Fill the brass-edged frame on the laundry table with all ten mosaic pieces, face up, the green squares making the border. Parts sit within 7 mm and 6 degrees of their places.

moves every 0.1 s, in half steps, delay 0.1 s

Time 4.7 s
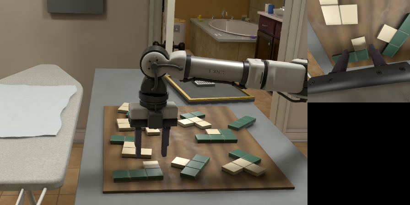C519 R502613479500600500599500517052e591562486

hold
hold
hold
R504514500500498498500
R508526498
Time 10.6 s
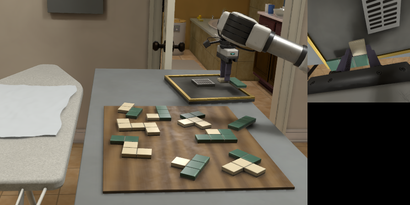C519 R575611660500600500478500597037e566546570

R502502504
hold
hold
R498500500
R496502502
R492506504
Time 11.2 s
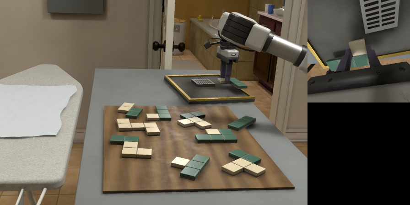C519 R576612661500600500475500597037e567547572

R494506504
R498506502
R500508500
R500508500
R500508500
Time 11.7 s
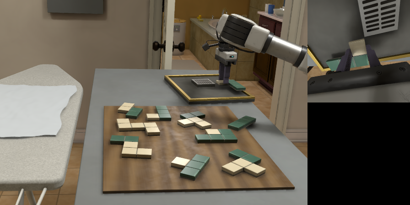C519 R575615662500600499476501597037e566548573

R500508500
R500508500
R500508500
R502508500
R502508500
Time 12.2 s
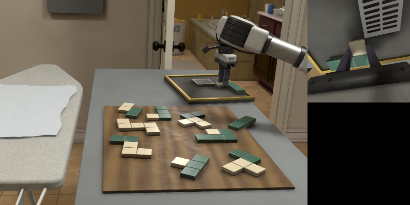C519 R575617662500600500476500597037e566549573

R500506500
hold
hold
R500500498
R502502498500500500510
hold
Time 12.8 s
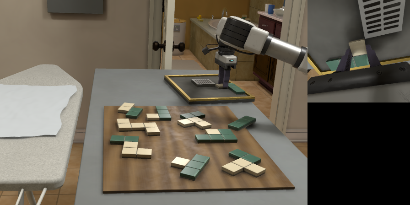C519 R575618662500600500476500597037e566550573

hold
hold
hold
R500500500
R500498500
R500488500
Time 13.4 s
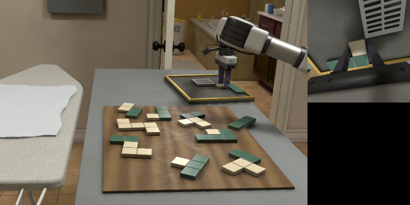C519 R575618662500600500476500597047e566550573

R498478498500498500540
R488474490500494500540
R477476481500488500531
R461478467500480500500
R445480454500476500500
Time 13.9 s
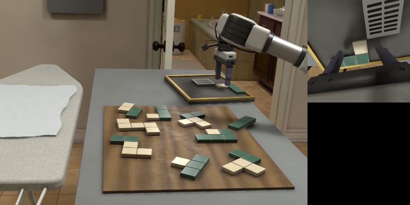C519 R572613660500600500471500596090e566547570

R432486442500474500500e492498440
R422490434500474500500
R418494429500474500500
R416496429500474500500
R416498427500474500500
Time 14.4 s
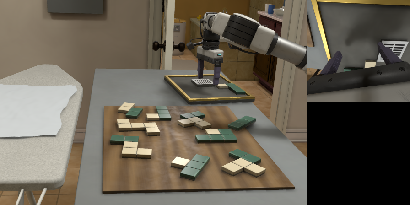C519 R554610644500600500449500586092e565546554

R416500427500474500500
R416502427500474500500
R414500429498474500500
R414500429498476500500
R416500429500476502500
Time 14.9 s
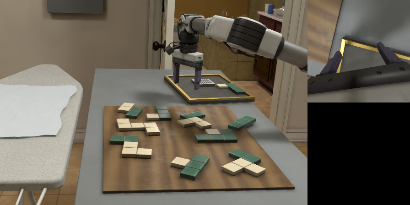C519 R531609623501600500429500571092e566546540

R416500427500474502500
R416500427500474500500
R414502427500474500500
R414502429500474502500
R416506431500474502500
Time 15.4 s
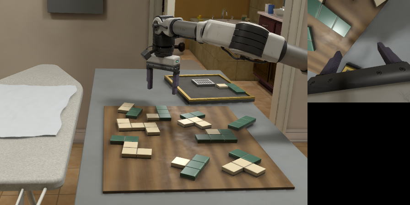C519 R510610605501600500416501554092e566549534

R420510433500474502500
R428514440500474500500
R440516448500476500500
R455520463498480502500
R469520475498484502500
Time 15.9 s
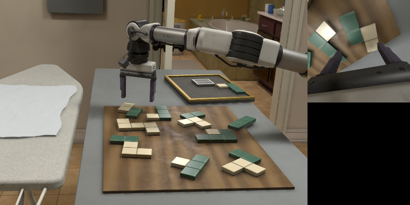C519 R488613586501600501404501529092e564555537

R484512488
hold
hold
hold
hold
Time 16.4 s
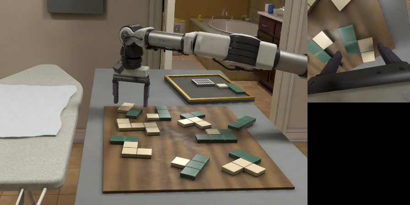C519 R484615582500600500403500523092e563557539

hold
R498512500
R498522498500498500500
R500524498
R500518498
R500512500
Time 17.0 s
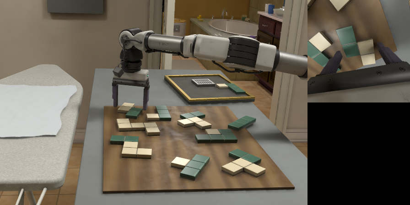C519 R484619582500600500402500522092e563558538

R500504500
R500500500
R500498500500500500473
R500500500
hold
hold
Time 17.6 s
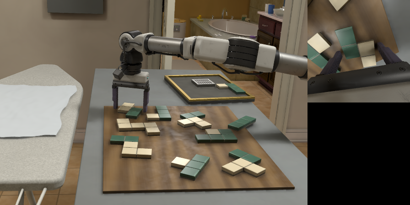C519 R484620582500600500402500522092e562559538

hold
hold
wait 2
R500486500
R500472500500502500500
R504462506500510500500
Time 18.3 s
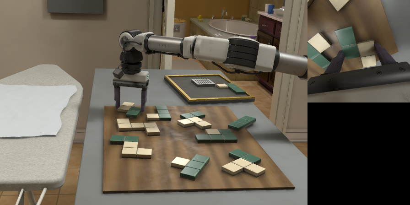C519 R484620582500600499402500522078e562559538

R508462514500518500500
R513464526500528500500
R517468537500536500500
R523476545500538500500
R525484549500538500500
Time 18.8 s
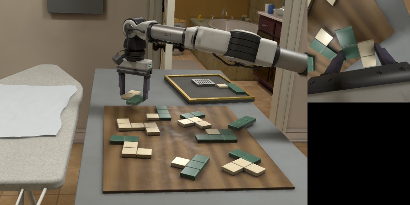C519 R487610588500600499411500545078e563554540

R526488551500538500500
R526492553500538500500
R526496555500538500500
R526498555500540500500
R526500553500538500500
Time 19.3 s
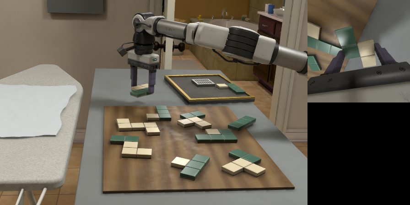C519 R494608603500600499432501574078e563553545

R528500553500538500500
R528498553500538500500
R526498555500538500500
R526498555500538500500
R526498555500538500500
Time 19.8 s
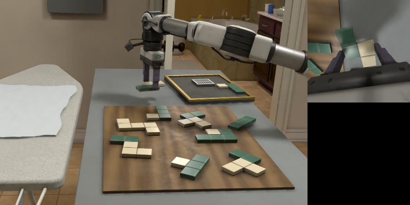C519 R500608616500600499460501592078e563553551

R526498553500538500500
R528498553502538500500
R526498553502538500500
R526498553500538500500
R526498555500538500500
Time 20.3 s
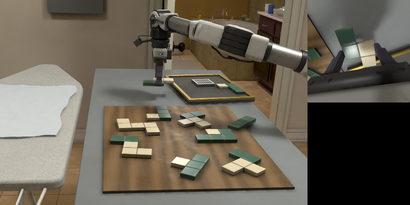C519 R508608632500600500499500600078e563554560

R526498555500538500500
R526498553500540500500
R526500553500540500500
R528500553500538500500
R528498555500538500500
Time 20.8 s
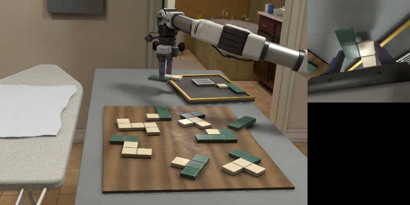C519 R515608647500600499536501593078e564555571

R526496553500538500500
R526498553500538500500
R526498553500538500500
R526498555500538500500
R526500555500538500500
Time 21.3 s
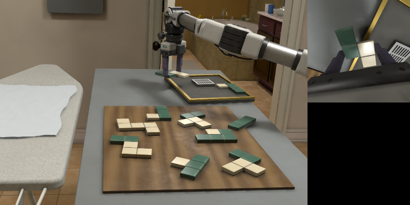C519 R522608662500600499567501574078e567557583

R526502555500538500500
R526504553502538500500
R524506551502538500500
R521510545500538502500
R519516539500538502500
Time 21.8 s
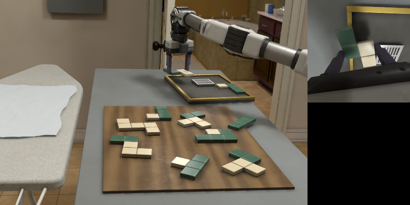C519 R529609676500600499589500545078e573559597

R515518528500530500500
R509516518500522500500
R504510508500512500500
hold
R500498500
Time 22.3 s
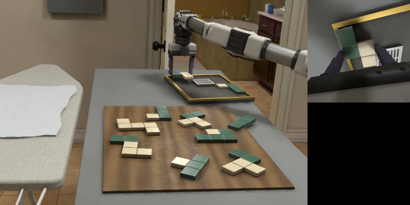C519 R532613682500600499597501525078e577562604

R500496500500500500500
hold
R500500500
R502504498
R502508498
R502508498
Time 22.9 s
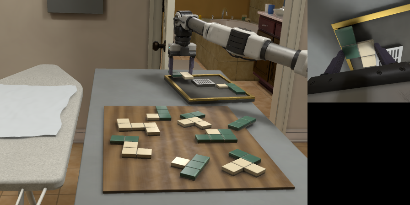C519 R532614682500600499597501525078e577562604

R502508500
R500508500
R500508500
R500508500
R500508498
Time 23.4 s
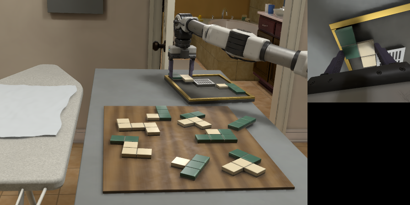C519 R532616682500600499597501525078e576563603

R500508498
R500506500
hold
R500500500
hold
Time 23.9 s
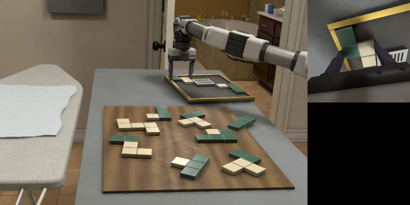C519 R532619682500600499597501525078e576564603

hold
R500500500500500500510
R500500500500500500509
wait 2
R500494500
R502484500
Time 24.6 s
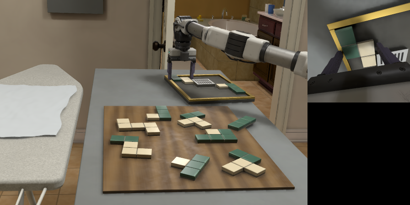C519 R532619682500600499597500525087e575564603

R504476494500502500465
R507474480500506500500
R511476462500512500500
R520478445500518500500
R526482427500520500500
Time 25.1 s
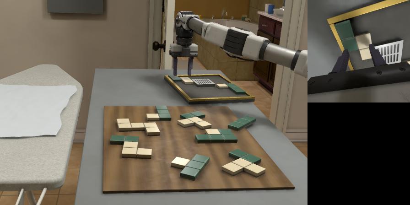C519 R534613678500600499598501520052e572560596

R531488411500520498500
R535492403500522498500
R535496399498522498500
R535498399498522498500
R537498399500520498500
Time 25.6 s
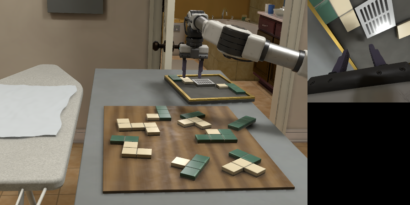C519 R542610654499600500600501501052e563555567

R537500399500520498500
R535500399498522498500
R535500399498522498500
R535502399500520500500
R535502399500520500500
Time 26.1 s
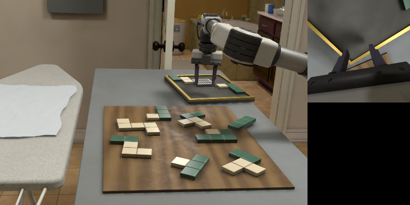C519 R552609627499600499598500481052e564553538

R535500399498522498500
R535500399498522498500
R535500399500520498500
R535502399500520498500
R535502401498522498500
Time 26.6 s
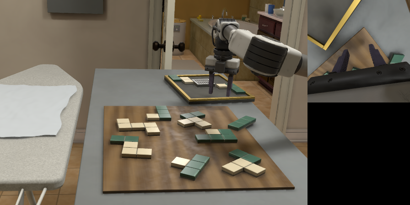C519 R562609599499600500593501462052e574554510

R535504401498522498500e563528408
R533508403500522498500
R531512411500520500500
R528514421498520500500
R522518439498518498500
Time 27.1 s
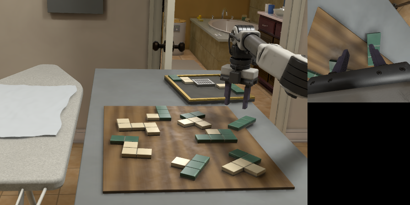C519 R571611573499600500583501444052e592561486

R515520456500516498500
R509516474500510500500
R502506488
R500502498
hold
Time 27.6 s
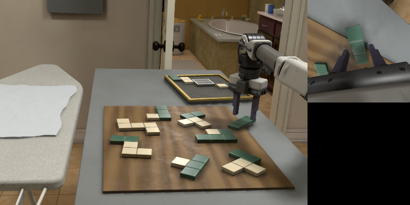C519 R575615562499600500576500435052e602567477

hold
R496510500
R494520500500498498500
R496522500
R498516500
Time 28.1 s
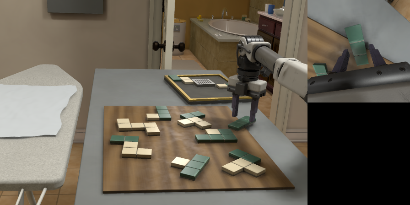C519 R575617563500600500576500435052e602568477

R500510500
hold
hold
R500500500500500500473
hold
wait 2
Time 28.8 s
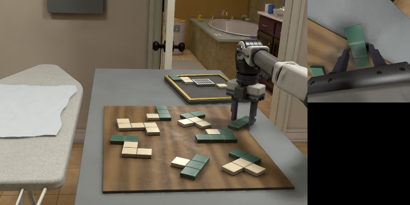C519 R574620562500600500577499436052e602569477

hold
hold
hold
hold
R500486500
R500472502
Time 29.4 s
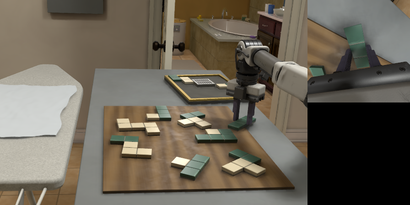C519 R574619562501600500577499436037e602569477

R496466514500494500500
R487464528500488500500
R479468547500482500500
R474474565500478500500
R467480581500476500500
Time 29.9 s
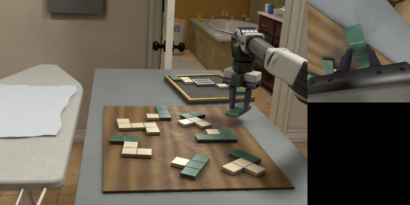C519 R571611570501600500583499444037e596563482

R461484591500476500500
R457490599500476502500
R457494601500476502500
R457498601502476502500
R457500601502474500500
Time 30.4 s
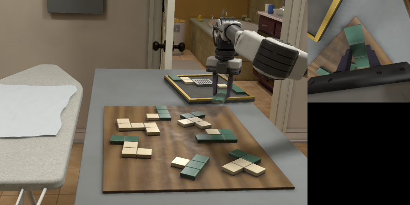C519 R561608593501600499593499462037e577554505

R457500601500474500500e455498599
R457498603500476502500
R457500603502476502500
R457500601502476502500
R457500601500476502500
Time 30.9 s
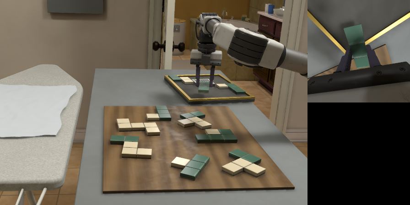C519 R550608621501600499599499485037e565552533

R457502603500476500500
R457506601502476500500
R457510595502476502500
R461514585500476502500
R468518571500476502500
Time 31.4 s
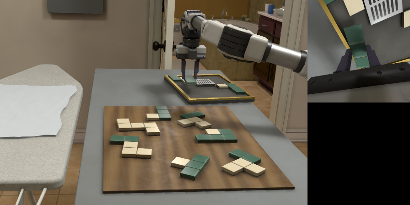C519 R537609651501600500599499511037e563554562

R474520553500480502500
R481518533500484500500
R492512516
hold
hold
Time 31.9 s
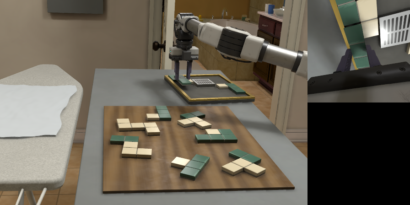C519 R532613661501600499597499524037e565558578

hold
R498500500
R498504500
R498506500500498500500
R498508500
R500508500
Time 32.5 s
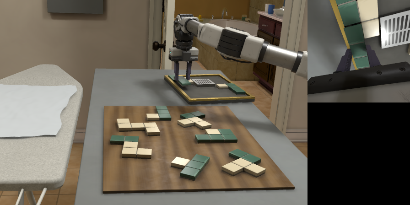C519 R532614661501600499597499525037e565558578

R500508500
R500508500
R500508500
R500508500
R500510500
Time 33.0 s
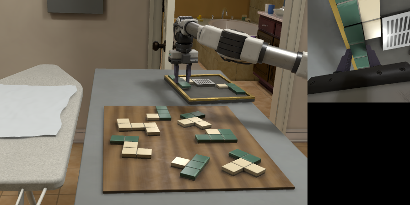C519 R532617661501600499597499525037e565560577

R500508500
R500504500
hold
hold
R500500500500500500510
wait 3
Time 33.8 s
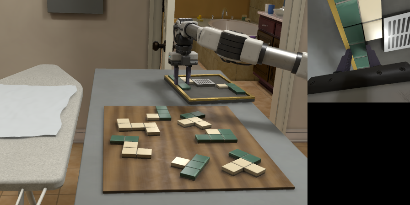C519 R532618661501600500597500525037e564560577

hold
hold
R500496500
R500484500
R500476492500500500505
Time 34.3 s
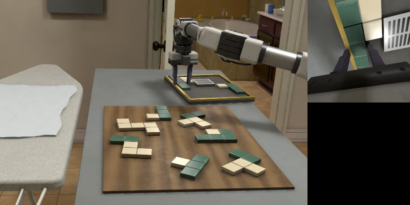C519 R532618661501600499597499525047e564560577

R497474482500502500500
R491476464
R486478446500502500500
R482484429500504500500
R479488417500504500500
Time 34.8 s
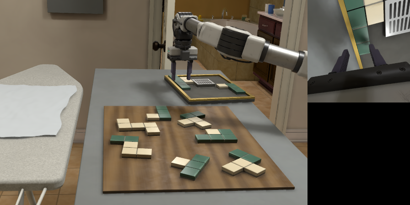C519 R530611652500600500597500523052e563557570

R477492409500504500500
R477494403500504500500
R477498403
R475500405500504500500
R475500405
